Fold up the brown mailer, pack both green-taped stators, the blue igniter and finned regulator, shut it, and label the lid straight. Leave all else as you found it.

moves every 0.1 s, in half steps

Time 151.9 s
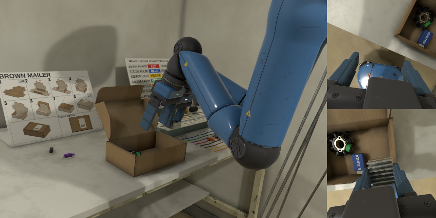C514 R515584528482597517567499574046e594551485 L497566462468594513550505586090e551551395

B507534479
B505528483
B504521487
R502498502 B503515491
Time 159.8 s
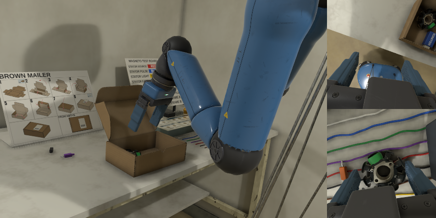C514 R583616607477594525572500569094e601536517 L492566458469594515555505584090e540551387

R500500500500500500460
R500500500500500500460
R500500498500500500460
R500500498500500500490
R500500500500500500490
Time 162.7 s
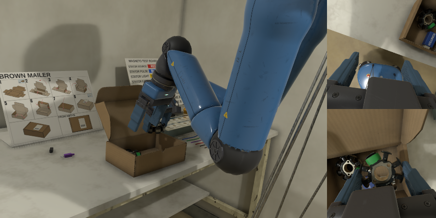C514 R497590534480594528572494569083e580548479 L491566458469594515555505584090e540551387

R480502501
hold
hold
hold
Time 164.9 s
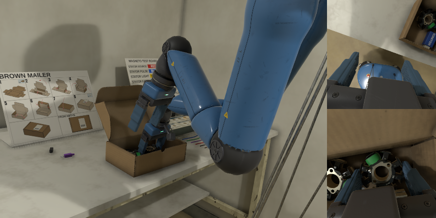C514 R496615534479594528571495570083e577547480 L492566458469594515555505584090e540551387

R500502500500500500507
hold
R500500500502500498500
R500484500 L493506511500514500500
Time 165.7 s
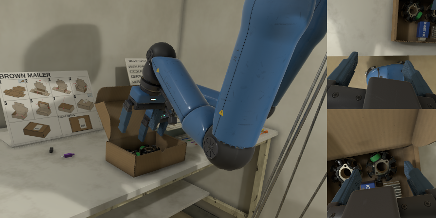C514 R496597534480594528571494570090e578547479 L486572467479594526583504555094e537550390

R485386506505484495500 L475526543502558500500
R475386509509474493500 L475524543502558500500
R469386512511466491500 L475524543500558498500
R464394515513460488500 L475526543500558498500
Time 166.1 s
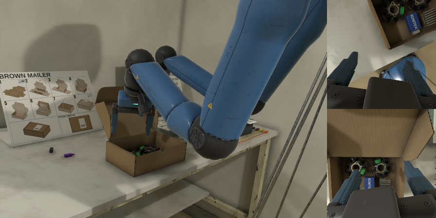C514 R490571537478593531553485583090e571544483 L481578477493594532599502513094e530548396

R458406517514454486500 L477526541502558498500
R454420516516450486500 L477526541502558498500
R454436516516450486500 L475526540500558500500
R454452516516450486500 L477524539500558500500
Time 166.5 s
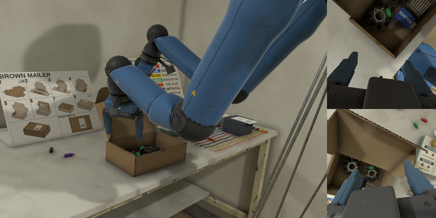C514 R480555540476591533517470594090e559538488 L475584486510594532595501468094e521543405

R454462516516448486500 L477524539502556498500
R454472516517448488500 L475524540502556498500
R454484516517450488500 L475526538500558500500
R454502516517450488500 L481520529500544500500
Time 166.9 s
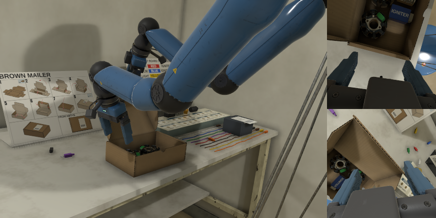C514 R469551544472590534476459588090e552532491 L470590495524594525573500432094e509532418

R456526516517450488500 L492508513500520500500
R456552516516450486500 L500500500
R455572514517448488500
R467564510513460492500
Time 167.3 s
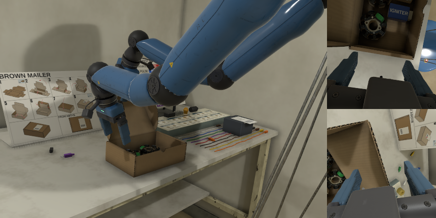C514 R460563547468589533441454567090e548528493 L469590495525594524570500428094e506529421

R487534506508482497500
R498508502502496500500
hold
hold
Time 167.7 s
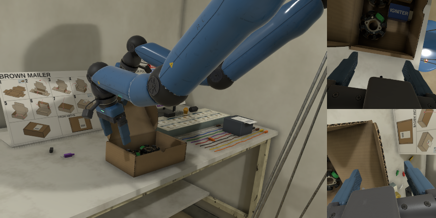C514 R459565548467588534438453563090e548528493 L469590496525594524570500429094e506529421

hold
hold
R500498498
L502498500
hold
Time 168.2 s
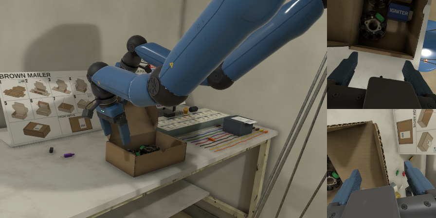C514 R459565547467588534438453563090e548528493 L469590495525594524570500429094e507529421

hold
hold
R502500500500500500491 L501530496
R502504500 L503558492
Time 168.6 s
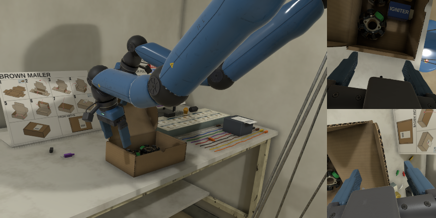C514 R459565547467588534438453563090e548528493 L470595495525594523570499429094e507529421

R501530496496500497500 L501546494
R503560494491500491500 L500520498
R505572491491500491500 L500510500
R507564491491498491500 L502510500
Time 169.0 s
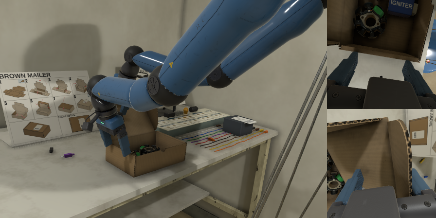C514 R459578546472592528436461566081e547527493 L470600494525594524570500429094e506529421

R511530489493498493500 L500508502
R516494484493500493500 L502508502
R528470470493500493500 L502510500
R539454459493500493500 L502514500
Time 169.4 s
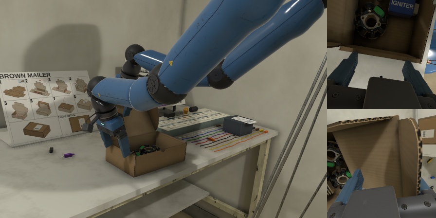C514 R464575541477594524434467567081e548528493 L470601495525594524570500429094e506528421

R546452452493500493500 L502516500
R550454449493500493500 L502520500
R553464445493500493500
R557476440495500495500
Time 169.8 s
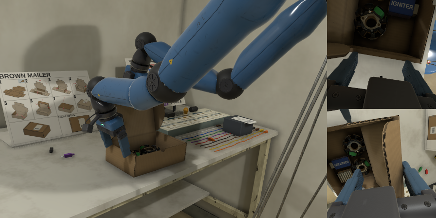C514 R476566529481596520432472568081e555535488 L470601495525594525570500429094e505527422

R559490438495500495500
R561502438495500495500
R561514438
R559522440
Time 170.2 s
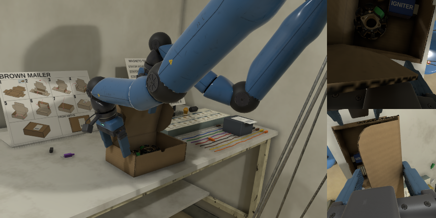C514 R490567515483597518432475569081e565543480 L470601495525593525570500429094e505527422

R554526447496500497500
R546528454493500493500
R541534458493500491500
R536540463493500493500
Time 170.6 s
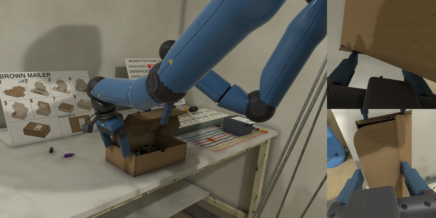C514 R500573504487598514431480570081e576548474 L470601495525593525570500429094e505527422

R530544468491500493500
R525542475491500493500
R518538484493500495500
R507534493495500495500
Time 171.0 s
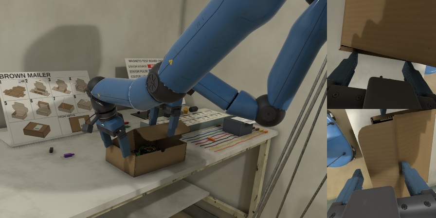C514 R506582499491599509431487571081e583550472 L470601495525593525570500429094e505527422

R487532512
R472530530500500500500
R472526532507500507500
R477520523514500512500
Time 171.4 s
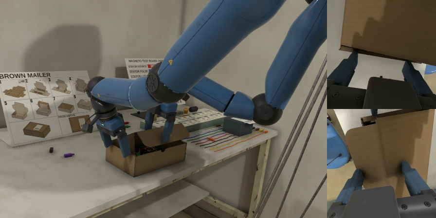C514 R501587504488598512431483570081e581549473 L470601495525593525570500429094e505527422

R480516521514500514500
R480512521512500513500
R481510523509500507500
R478508521
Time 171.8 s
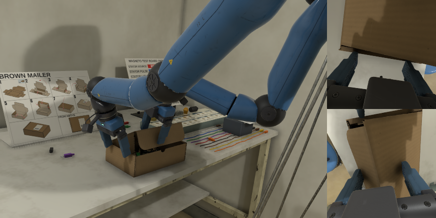C514 R497589507481596520432473568081e583550472 L470601495525594525570500429094e505527422

R480510521500500500500
R484514516496500499500
R491520509491500493500
R496522502489500489500
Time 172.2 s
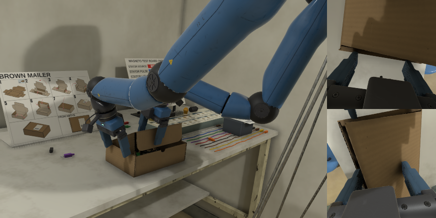C514 R495592510484597516432477569081e579548474 L470601495525594525570500429094e505527422

R500518500486500488500
R502512500486500486500
R500510500491500489500
R498508502495500495500
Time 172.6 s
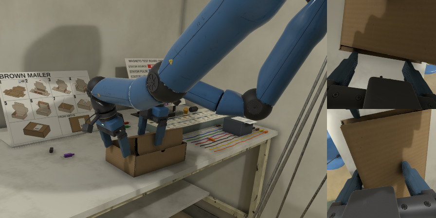C514 R496593509492599509431488571081e574547476 L470601495525594525570500429094e505527422

hold
hold
R500508502498500496513
R502510498495500495500
R505512495
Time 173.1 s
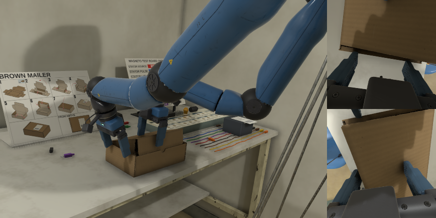C514 R496594508493600507430490571094e574546477 L470601495525594525570500429094e505527422

R505512495
R507512495
R507512493496500497500
R509514493
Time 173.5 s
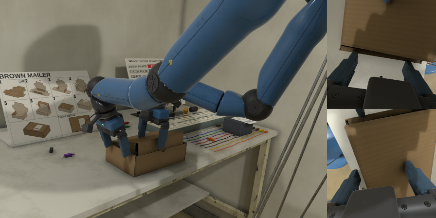C514 R497595507494600506430491571094e575547476 L470601495525593525570500429094e505527422

R505516495
R504516498498500496500
R502514498
R502514498
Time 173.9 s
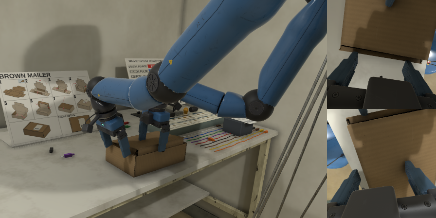C514 R498598507495600506430492571094e575547476 L470601495525593525570500429094e505527422

R502516500
R500514500
R500512502
R500512502
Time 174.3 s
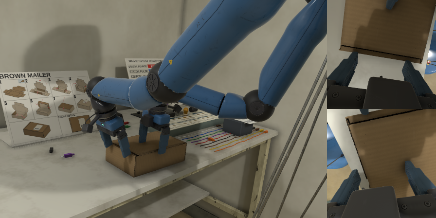C514 R498600506495600506430492571094e576547476 L470601495525593525570500429094e505527422

hold
hold
R498504502
hold
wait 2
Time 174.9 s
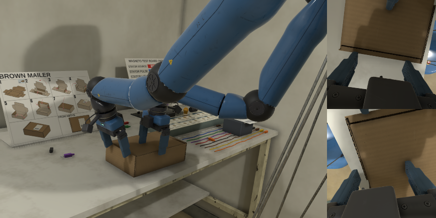C514 R498601506495600506430492571094e576547476 L470601495525593525570500429094e505527422

R509460507496508502500 L502470498498500502500
R522422511493516509500 L502420500501500506500
R543436519490530517500 L497386504508500515500
R564470524487544522500 L498382502513500521500
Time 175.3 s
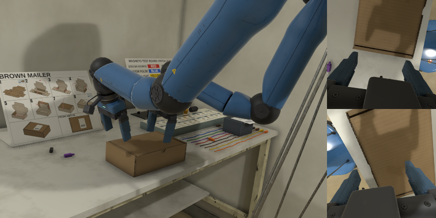C514 R505590510486599501444492583094e581549475 L469583496519594528570508429094e509532418

R571484531485550522500 L500380502517500526500
R567488536483550522500 L496382502520500528500
R563490538482550520500 L492384503520500528500
R560488543484550518500 L491392505519500526500
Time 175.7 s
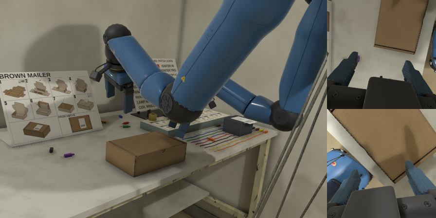C514 R520586518470595497481497598094e596552471 L468557496499591542566532432094e514536414

R558486547484552518500 L494434503512500517500
R561486549484552518500 L500476502
R561484553486552518500
R560482557486550518500
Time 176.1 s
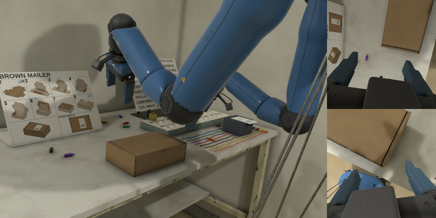C514 R533583529455589501521509597094e603552466 L468552496495589545564538433094e515537414

R560482561486550518500
R561482565486552520500
R563480569488552520500
R566478572488552520500
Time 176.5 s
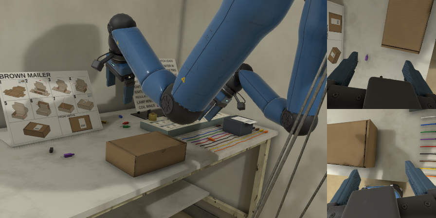C514 R547578544444582511554525580094e604552464 L468552496495589545564538433094e515537414

R570476578489550522500
R575476581489550524500
R577474583489550524500 L500500500
R581474584489548524500
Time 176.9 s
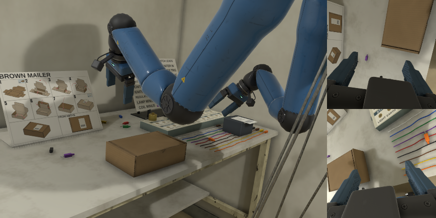C514 R564572562437573527573544552094e603552469 L468552496495589545564538433094e515537414

R585472584489546526500
R587470582491544525500
R589470579491542525500
R591470577489540528500
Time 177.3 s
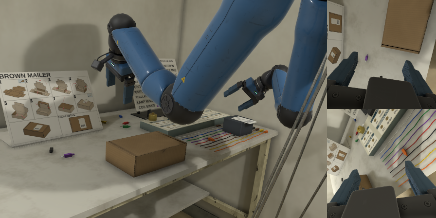C514 R583566581435563543575562523094e606551479 L468552496495589545564538433094e515537414

R593470577490538530500
R594470575490536530500
R594470573490534530500
R596468570488532532500
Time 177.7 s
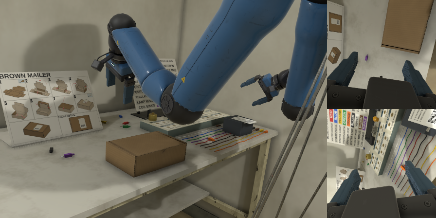C514 R602560595434553554563578501094e613548491 L468552496495589545564538433094e515537414

R597468566486530534500
R599466564486530536500
R601466564484530536500
R594470558484526534500
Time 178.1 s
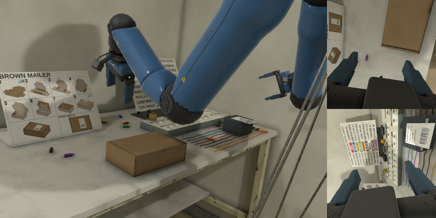C514 R626552612435540564533591477094e624541504 L468552496495589545564538433094e515537414

R557482535491516521500
R517494510
hold
hold
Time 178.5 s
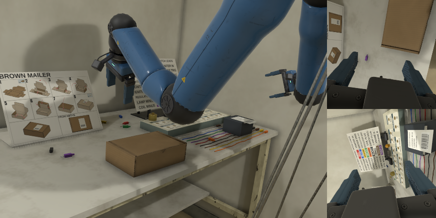C514 R631551615435538566526593473094e629538508 L468552496495589545564538433094e515537414

hold
hold
R500502500
hold
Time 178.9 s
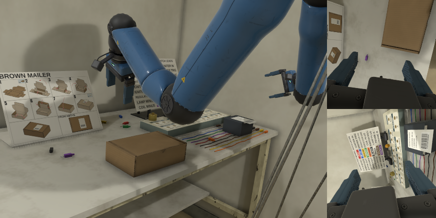C514 R631551615435538566527593473094e628538507 L468552496495589545564538433094e515537414

hold
hold
R498500500
R500506500e500508500 L500506498e500506500
R500518500e500520498 L500520500e500520500
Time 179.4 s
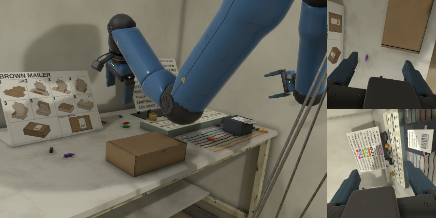C514 R631551615435538566527593473094e628539507 L468552496495589545564538433094e515537414

R500532500e500534498 L500532500e500532500
R500544500e500540498 L500542500e500540500
R500552500e500542498 L500552500e502544498
R500546500e500542498 L500548500e502542498
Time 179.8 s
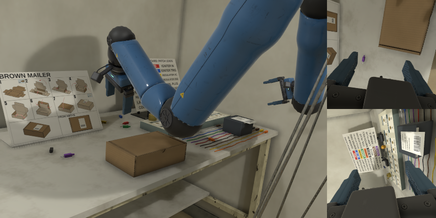C514 R631561615435538566527593473094e628547507 L468562496495589545564538433094e515546414

R500538500e500540500 L500540500e500540500
R502536500e500540500 L500536498e500540500
R502542500e500542498 L502542498e500542500
R500542500e500542498 L500542500e500542500
